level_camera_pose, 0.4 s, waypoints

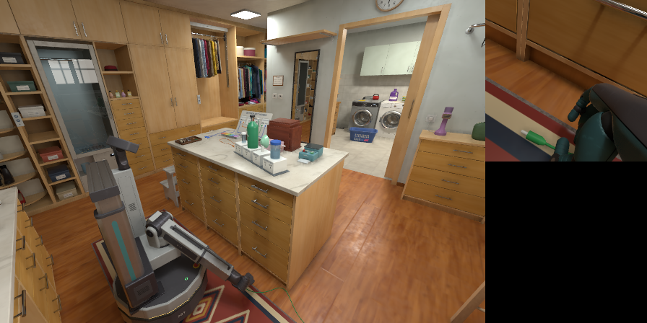R -28 1399 1013, -25 94 21, 63 -1 78, 11, tips 17 27 104, 17 70 105, 6 36 87, -9 31 79, -18 32 70. Base. Camera 1475, -1 39 92, 100 3 0
R493850503475594521563499578011t500500500i500500500m500500500r500500500l500500500 B500500500

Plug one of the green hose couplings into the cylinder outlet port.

R486866509475594521563499578012m500500499r500500499
